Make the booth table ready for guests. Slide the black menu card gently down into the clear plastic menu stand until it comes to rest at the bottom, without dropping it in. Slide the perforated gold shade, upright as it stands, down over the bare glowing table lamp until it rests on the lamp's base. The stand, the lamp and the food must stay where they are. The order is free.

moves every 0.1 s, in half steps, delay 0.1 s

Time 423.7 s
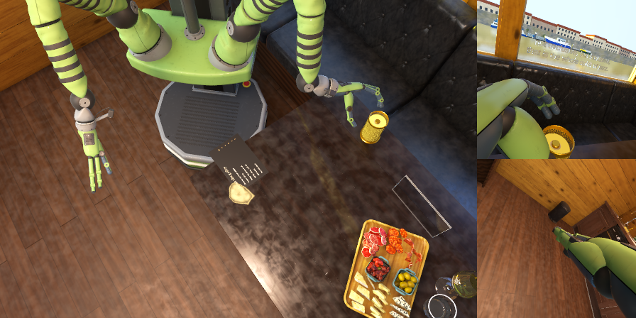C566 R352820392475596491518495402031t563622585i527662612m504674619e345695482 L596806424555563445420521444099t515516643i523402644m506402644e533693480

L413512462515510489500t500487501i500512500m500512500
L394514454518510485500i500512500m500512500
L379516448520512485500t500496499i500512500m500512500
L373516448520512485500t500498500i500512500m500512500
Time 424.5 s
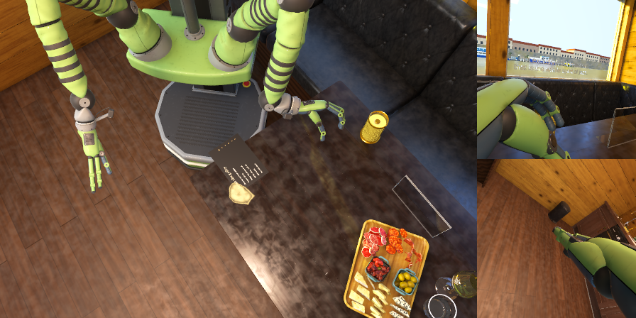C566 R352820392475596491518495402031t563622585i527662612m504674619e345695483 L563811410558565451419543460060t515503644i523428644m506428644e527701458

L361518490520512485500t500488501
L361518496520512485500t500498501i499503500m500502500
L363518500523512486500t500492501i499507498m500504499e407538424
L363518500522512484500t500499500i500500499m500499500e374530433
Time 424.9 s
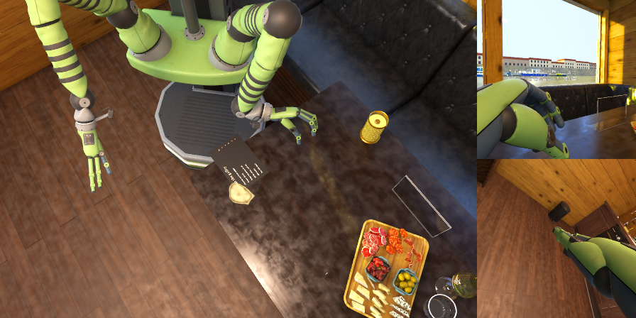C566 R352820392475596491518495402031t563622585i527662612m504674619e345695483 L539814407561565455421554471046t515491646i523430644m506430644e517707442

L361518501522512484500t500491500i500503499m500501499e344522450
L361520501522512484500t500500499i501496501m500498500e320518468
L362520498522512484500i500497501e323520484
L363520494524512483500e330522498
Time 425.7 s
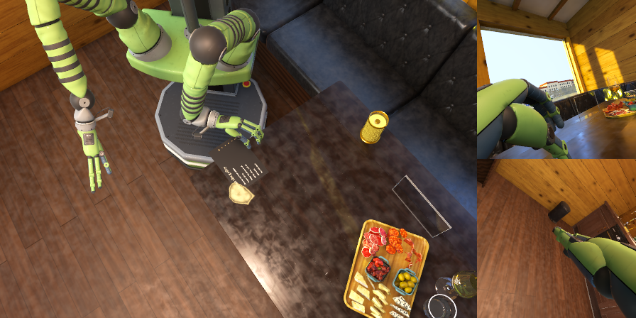C566 R352820392475596491518495402031t563622585i527662612m504674619e345695483 L492821405567564463431572499042t515487646i523430644m506429644e464716433

L366528491518510477500e352556542
L370538502513510470500e332576559
L380548520505508465500e311602583
L397556533499508458500e313626601
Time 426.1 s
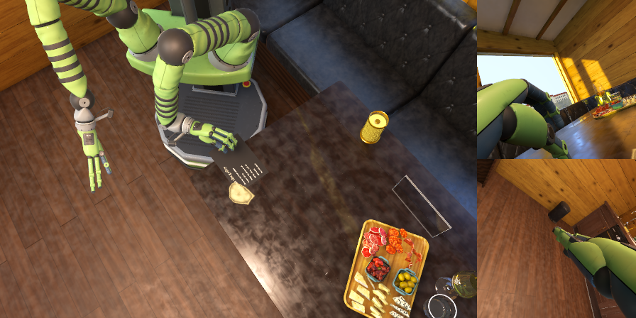C566 R352820392475596491518495402031t563622585i527662612m504674619e345695483 L469825402574559466441580512042t515487646i523430644m506429644e438725440

L415558543493506456500e331640612
L432560548489506455500e357652614
L441560552487504456500e382662614
L451562548485504456500e407668612
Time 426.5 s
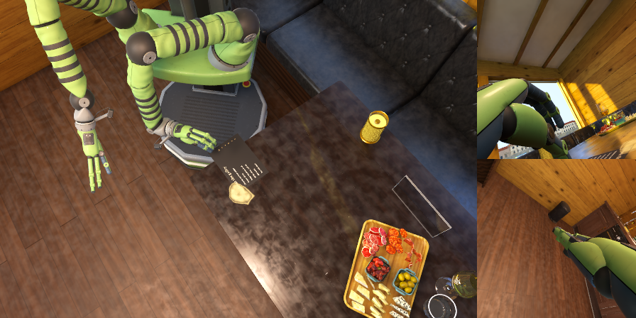C566 R351820392475596491518495402031t563622585i527662612m504674619e345695483 L453834408585537462464593512042t515487646i523430644m506429644e408747457

L465568539485502456500e433672596
L481570525486502458500e461674572
L500566513488502466500e484646541
L511554502489502474500e501614515
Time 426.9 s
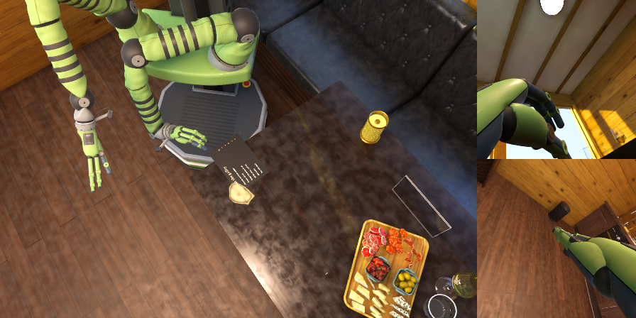C566 R351820392475596491518495402031t563622585i527662612m504674619e345695483 L446844415591511459490599504042t515487646i523430644m506429644e395776474

L514534497e506566498
Le504530499
hold
L501498502500500500500
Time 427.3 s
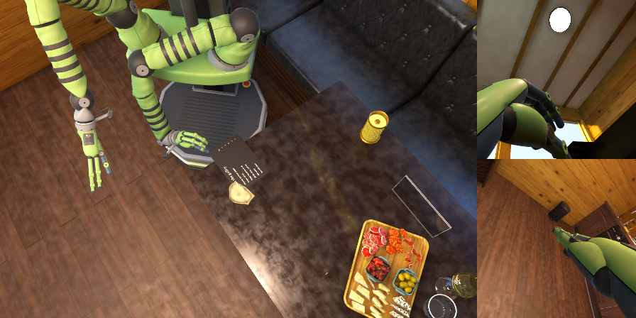C566 R351821392475596491518495402031t563622585i527662612m504674619e345695483 L448851415591498458502600499042t515487646i523430644m506429644e395791476

L501498502
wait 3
L504498501
hold
L504500501
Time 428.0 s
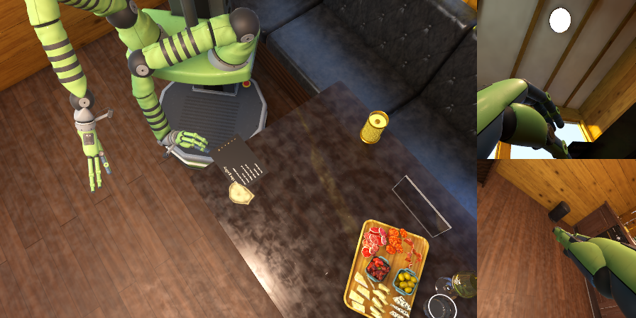C566 R351820392475596491518495402031t563622585i527662612m504674619e345695482 L448850415591498458502600499042t515487646i523430644m506429644e395791476

hold
hold
L517500494t499495500i500504500m500505500
L531500485
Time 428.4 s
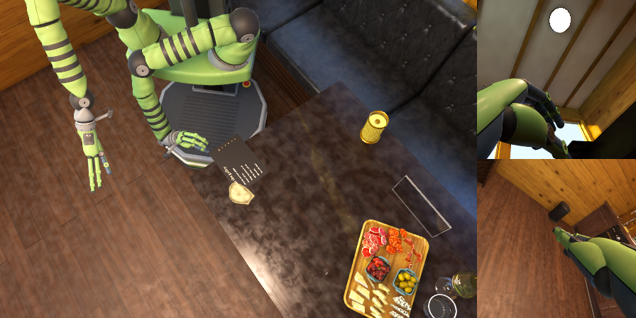C566 R351820392475596491518495402031t563622585i527662612m504674619e345695482 L448851415591498458502600499042t515487646i523430644m506429644e395792476

L540500482t500495500i500504500m500506500
L537500483t500495500i500504500m500506500
L525500492t500495500i500504500m500505500
Lt500495500i500504500m500506500
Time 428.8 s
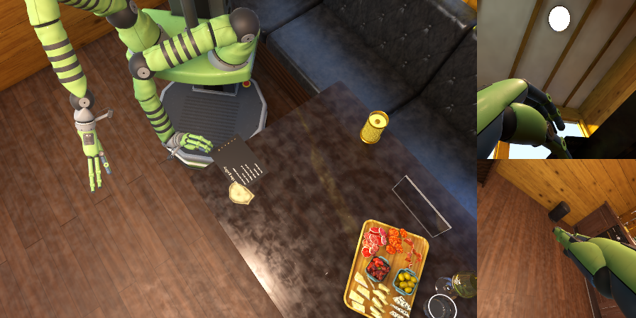C566 R351820392475596491518495402031t563622585i527662612m504674619e345695482 L453851412591498458502600499029t515480647i523435644m506437644e396792474

L504498501t500495500i500504500m500506500
Lt500495500i500504500m500506500
Lt500495499i500504500m500506499
Lt500496499i500504500m500506499
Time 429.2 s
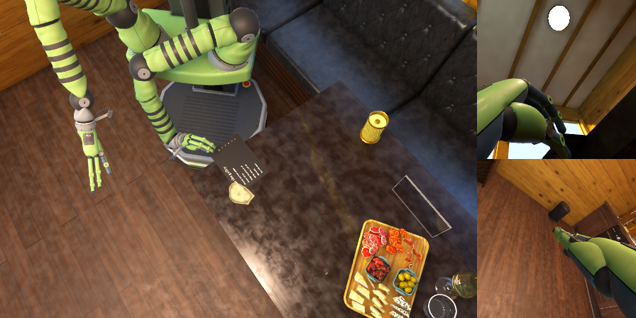C566 R351820392475596491518495402031t563622585i527662612m504674619e345695482 L455851412591498458502600499016t515474647i523441644m506445644e396792473

Lt500495500i500505500m500505500
Lt500495499i500505500m500504500
Lt500499500i500505500m500499500
Lt500501500i500505500
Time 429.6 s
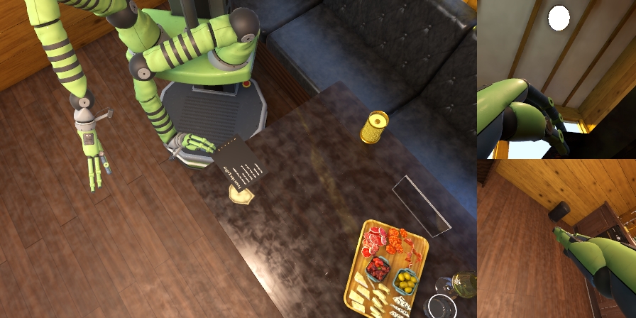C566 R351820392475596491518495402031t563622585i527662612m504674619e345695482 L455851412591498458502600499005t515468646i523447644m506450644e396792473

Li500505500
Lt500495500i500501499m500502499
Lt501489499i499502498m500504499
Lt501484499i499504497m500505498
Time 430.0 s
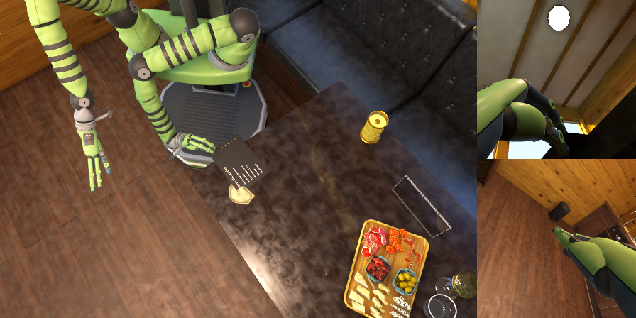C566 R351820392475596491518495402031t563622585i527662612m504674619e345695482 L455851412591498458502600499004t515469646i523451644m506449644e396792473

Lt501487499i499506497
Li498508497m500506498
hold
L502496499
L505476496
L508452491
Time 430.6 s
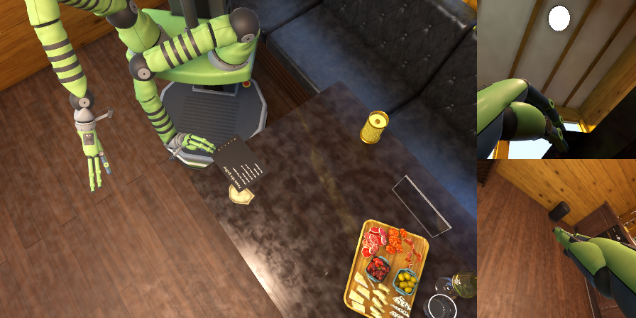C566 R351820392475596491518495402031t563622585i527662612m504674619e345695482 L455851412591498458502600499000t515464646i523449644m507450644e396792473

L511426488
L516410484e493422504
L525400481497500503500e496416508
L537398479494500506500
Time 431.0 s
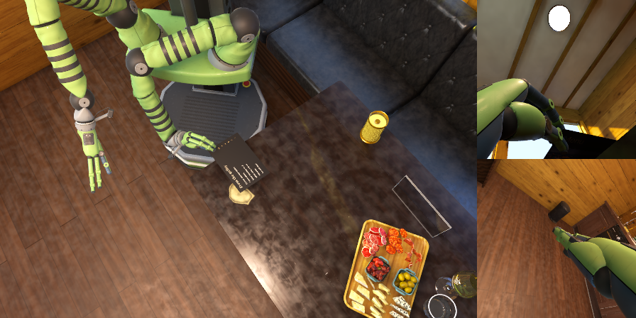C566 R351820392475596491518495402031t563622585i527662612m504674619e345695482 L456840410591498458502600499000t515463646i522450643m506451644e395783473

L556402477491498510500
L575406477486498513500
L597418476481498519500
L612428477476498523500e524440464
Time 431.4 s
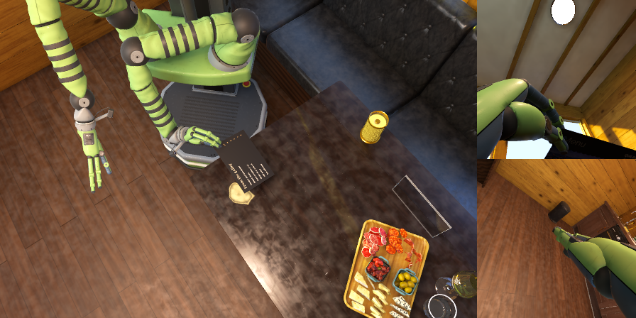C566 R351820392475596491518495402031t563622585i527662612m504674619e346695483 L464824406591501459497600495000t515464646i522451643m506451644e396768472

L623438477475498525500e525446462
L628442478473498526500
L630444477473498526500
L631446477473496526500
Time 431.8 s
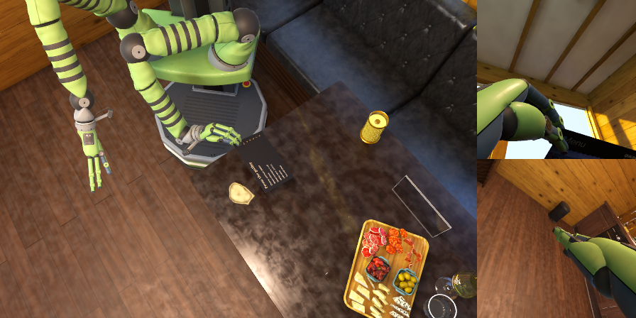C566 R351820392475596491518495402031t563622585i527662612m504674619e345695483 L484813401591508459483597481000t515464646i522451643m506451644e400758466

L631446477473496526500e543448447
L631444477473496526500i500505498e547448450
L630444477473498526500
L630444477473498526500
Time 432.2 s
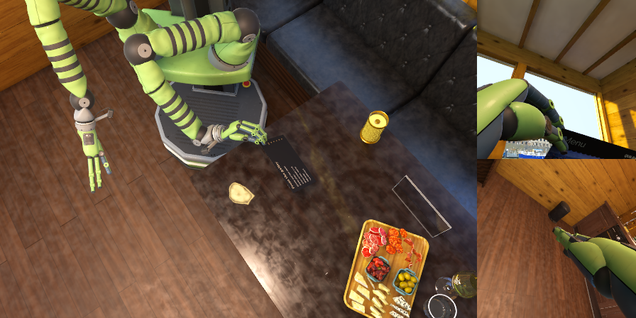C566 R351820392475596491518495402031t563622585i527662612m504674619e345695483 L507804397590515459469589465000t515464646i523451643m506451644e408748457

L630444477473498526500
L629444475473498526500
L630444477473498526500e570440457
L631444477473498526500e573442460
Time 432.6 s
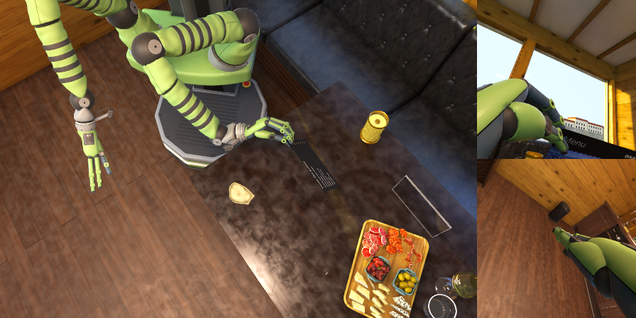C566 R352820392475596491518495402031t563622585i527662612m504674619e345695483 L529795393588522457457576451000t515464646i523451643m506451644e419738449

L630444477473498526500
L631444475473498526500
L631446475473498526500
L631446477473500526500
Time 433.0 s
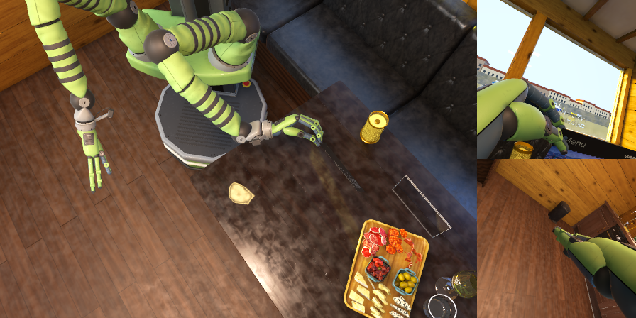C566 R352820392475596491518495402031t563622585i527662612m504674619e345695483 L551786389584529455447560440000t515464646i523451643m506451644e432727442

L631452477472500524500e599450473
L634456478474500524500e600458472
L636466477475498521500e604468469
L638472478479498520500e608474470
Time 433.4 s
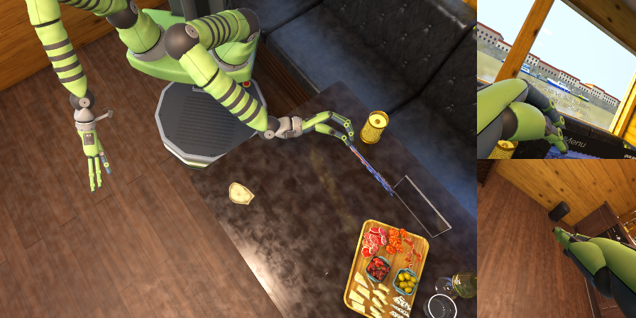C566 R352820392475596491518495402031t563622585i527662612m504674619e345695483 L573778385580534451440541431000t515464646i523451643m506451644e449717438

L638482478481500519500e612486468
L638488478482500517500e610494469
L630494479484500514500e606502470
L618498481486500513500e599506475
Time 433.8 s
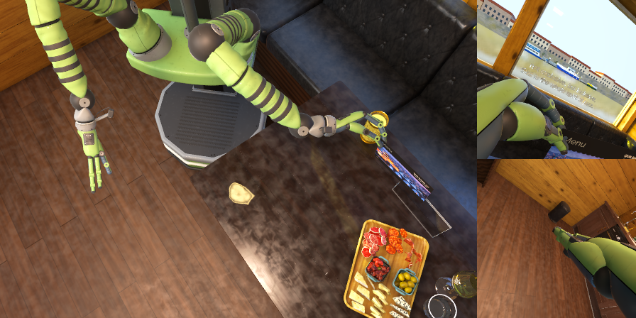C566 R352820392475596491518495402031t563622585i527662612m504674619e345695483 L597775382577537447437525426000t515464646i523451643m506451644e468714433

L597504482489500510500
L576512483490500508500
L549520481
L529524486497500503500
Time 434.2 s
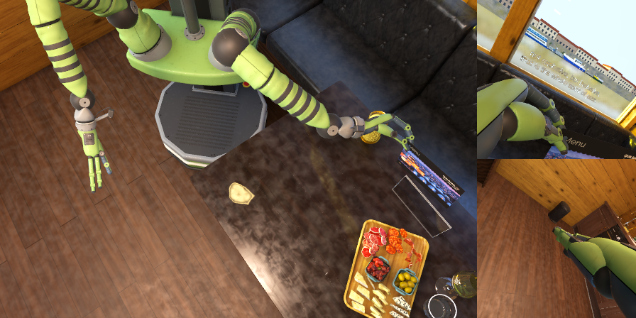C566 R352820392475596491518495402031t563622585i527662612m504674619e345695483 L615776378574538445436515424000t515464646i523451643m506451644e484715429

L511518490
hold
hold
hold
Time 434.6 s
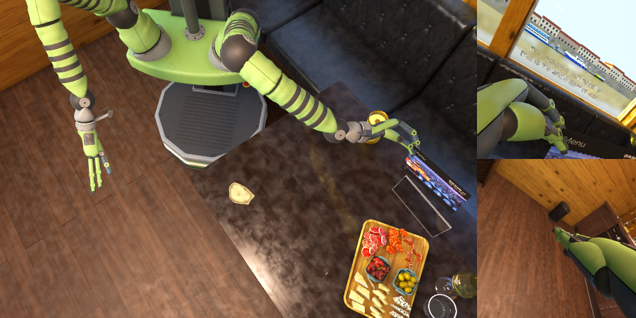C566 R352820392475596491518495402031t563622585i527662612m504674619e345695483 L619780376574538445436513424000t515464646i523451643m506451644e488718427

hold
hold
L499496503
L497496503
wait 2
L498496501
hold
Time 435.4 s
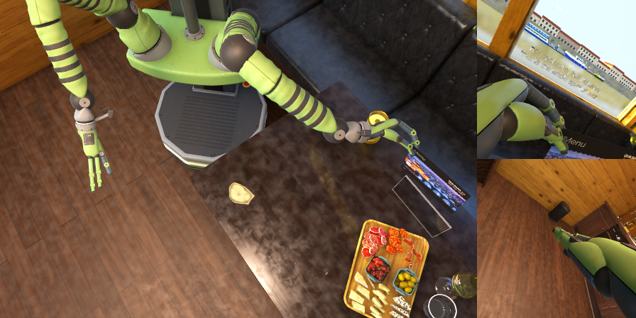C566 R352820392475596491518495402031t563622585i527662612m504674619e345695483 L618780376574538445436514424000t515464646i523451643m506451644e488718427

hold
L500498500501508496500
L500502500501514496500
L501508502501514496500e475532477
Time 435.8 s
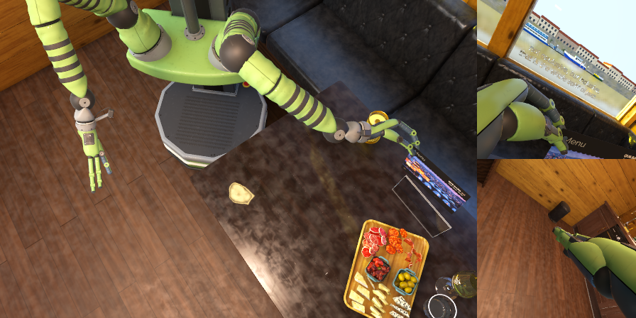C566 R352820392475596491518495402031t563622585i527662612m504674619e345695483 L618780376573538443435514426000t515464646i523451643m506451644e487718427

L499512503
hold
L499504503
hold
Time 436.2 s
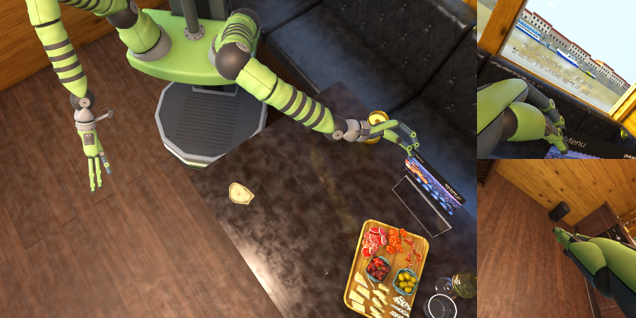C566 R352820392475596491518495402031t563622585i527662612m504674619e345695483 L618781375571537440431515429000t515464646i523451643m506451644e484722424

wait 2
L501498502
L501500502
L501502502
L501506502
hold
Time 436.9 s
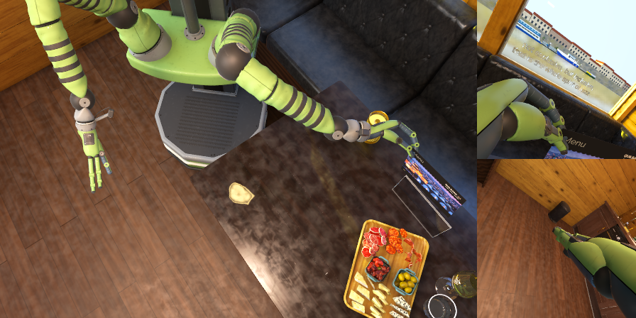C566 R352820392475596491518495402031t563622585i527662612m504674619e345695483 L618782376571537440432515429000t515464646i523451643m506451644e484723423

Lt502489499i499504498m499505497
L499498503
hold
hold
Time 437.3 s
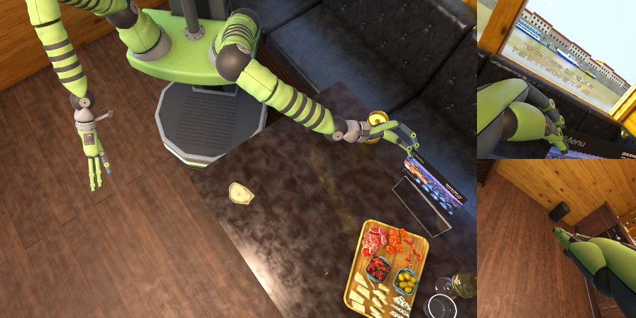C566 R352820392475596491518495402031t563622585i527662612m504674619e345695483 L619783376571537440432515429000t516463646i523450644m506452643e484723423

L499492504501504496500
L497490505502506493500
L497494505
L499500504
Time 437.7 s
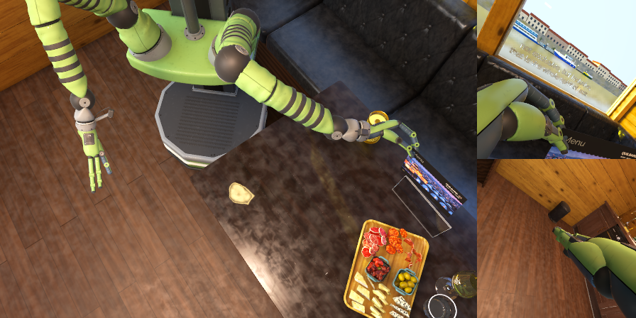C566 R352820392475596491518495402031t563622585i527662612m504674619e345695483 L618782376570536439430517430000t516463646i523450644m506452643e483724423

hold
hold
hold
L499498503
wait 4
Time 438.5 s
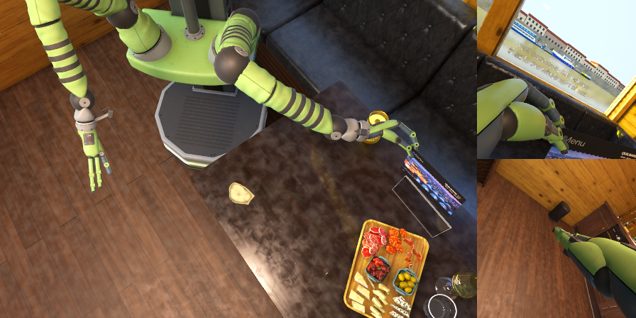C566 R352820392475596491518495402031t563622585i527662612m504674619e345695483 L618782376570535438430518431000t516463646i523450644m506452643e483725422

L499498504
hold
hold
L501498502
Lt500490499m500504498
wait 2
L501500504
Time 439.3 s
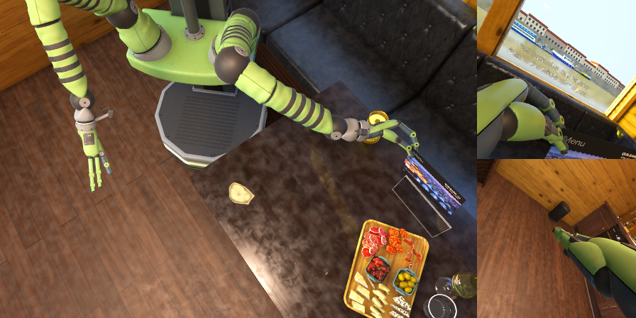C566 R352820392475596491518495402031t563622585i527662612m504674619e345695483 L618782376570535438430518431000t515463646i523450644m506451643e483725422

hold
L501502504
hold
hold
hold
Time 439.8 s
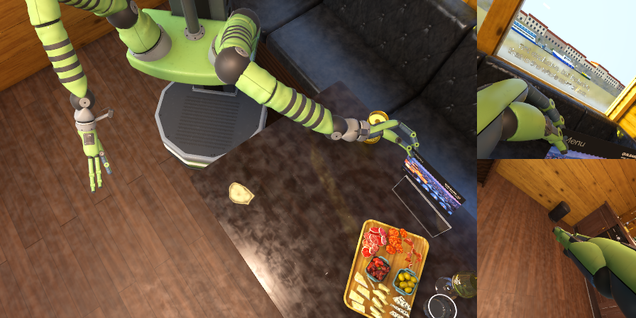C566 R352820392475596491518495402031t563622585i527662612m504674619e345695483 L619783376570535438430518431000t515463646i523450644m506451643e483725422

L499498503
L496500501
hold
hold
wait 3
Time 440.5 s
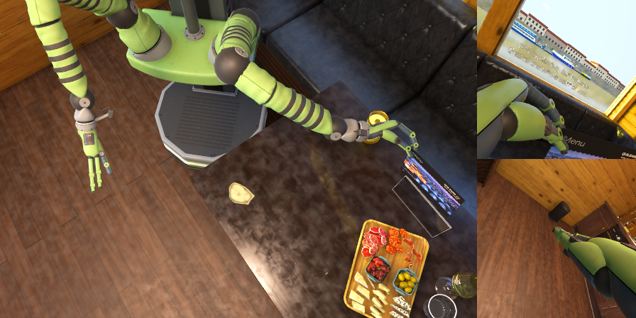C566 R352820392475596491518495402031t563622585i527662612m504674619e345695483 L618783376570535438430518431000t515463646i523450644m506451643e483725422

L499498503
L499500503
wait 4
L499502503
L499506503
L499510503
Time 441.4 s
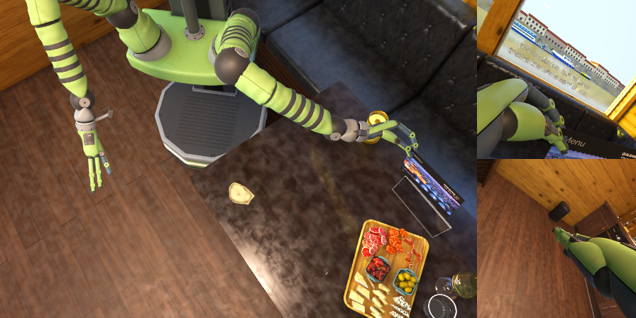C566 R352820392475596491518495402031t563622585i527662612m504674619e345695483 L618784376570535438430518431000t515463646i523450644m506451643e483725422

L501510502
L501510502
L501510502
L499510503
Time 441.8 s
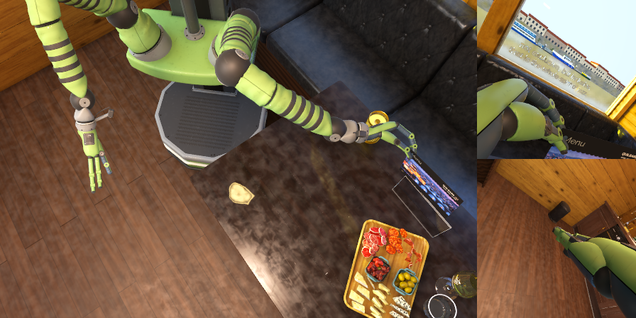C566 R352820392475596491518495402031t563622585i527662612m504674619e345695483 L618786376570535438430518431000t515463646i523450644m506451643e483727421

L499510503
L499510503
L499510503
L499510503
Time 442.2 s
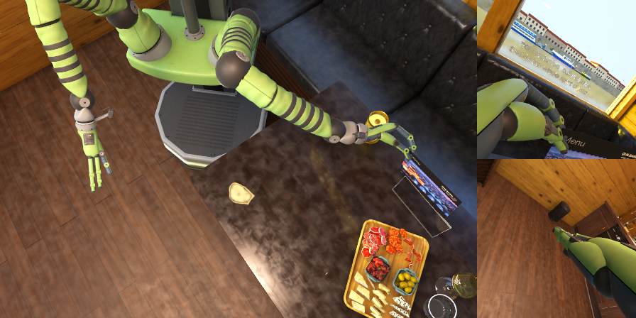C566 R352820392475596491518495402031t563622585i527662612m504674619e345695483 L618788376570535438430518431000t515463646i523450644m506451643e484728420

L499510503
hold
hold
hold
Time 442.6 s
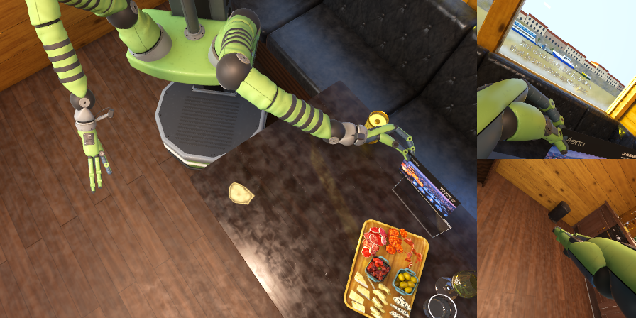C566 R352820392475596491518495402031t563622585i527662612m504674619e345695483 L618790376570535438430518431000t515463646i523450644m506451643e484729419

hold
L503518497504502501500
L506540494508502504500
L507560489510500505500e511544475
L507564489510500505500
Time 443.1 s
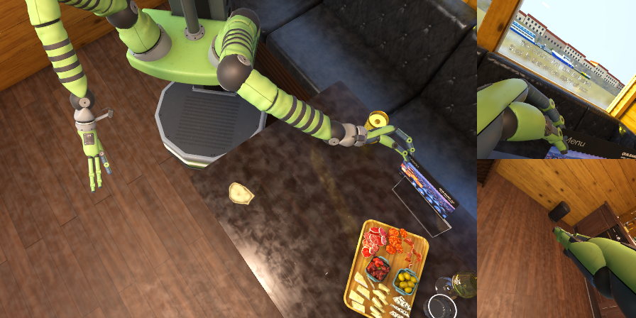C566 R352820392475596491518495402031t563622585i527662612m504674619e345695483 L619793375570537439430519432000t515463646i523450644m506451643e485730418

L505568490510500505500
L506570492508500504500
L504572499505500503500
L500570500
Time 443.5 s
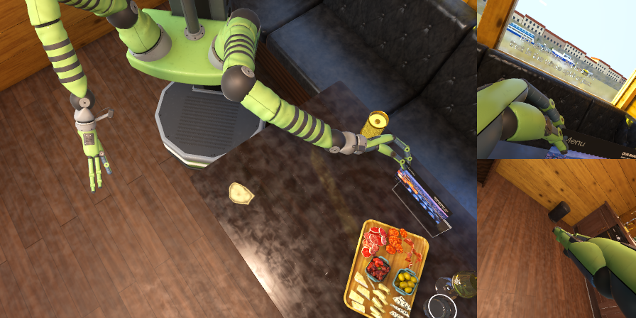C566 R352820392475596491518495402031t563622585i527662612m504674619e345695483 L620805373569543441429521433000t515463646i523450644m506451643e487738414

L501560502
L498548501e504540486
L501534502e501532489
L499524503
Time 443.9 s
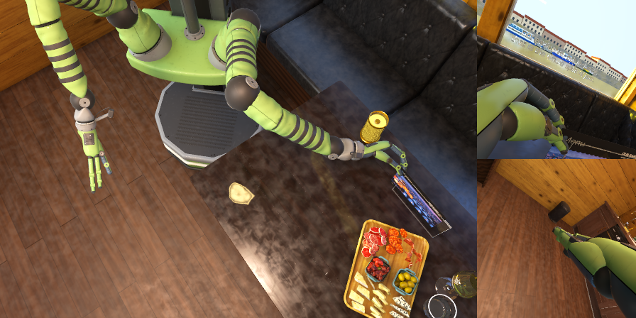C566 R352820392475596491518495402031t563622585i527662612m504674619e345695483 L620816373568544442429521433000t515463646i523450644m506452643e489746411

hold
L499504503
hold
hold
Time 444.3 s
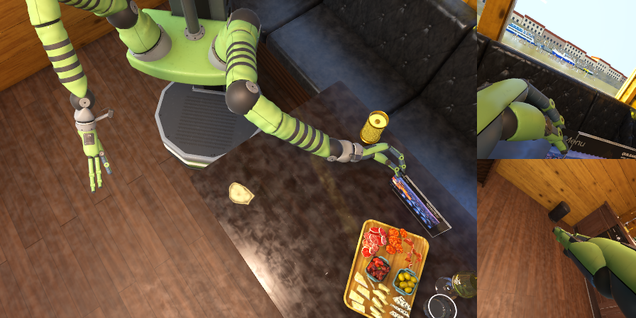C566 R352820392475596491518495402031t563622585i527662612m504674619e345695483 L620820373568544441429521433000t515463646i523450644m506451643e489749410

Lt500495499i499503499m500502499
Lt500501500i500500501m500501500
Li500499500m500499500
Lt500501501i500498500m500498500
Lt500502500i500497499m500497499
Lt500503501i500497500m500497500
Lt500509500i500494500m500494500
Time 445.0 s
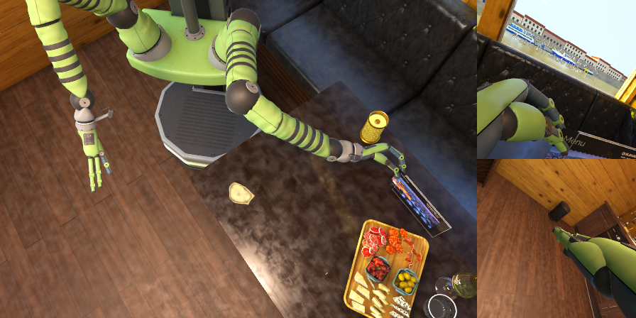C566 R352820392475596491518495402031t563622585i527662612m504674619e345695483 L620820373568544441429521433002t515466646i523448644m506449643e489749410

Li500496500
Lt500506500m500496500
hold
L495498510
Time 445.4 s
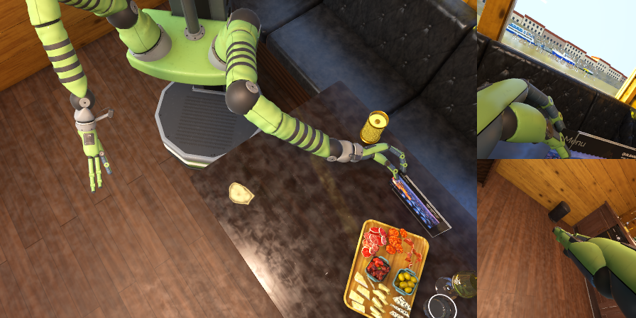C566 R352820392475596491518495402031t563622585i527662612m504674619e345695483 L620820373568544441429521433016t515474647i523443644m506443643e489749410

L486498526t500501500
L486498539
L498496545
L513498532
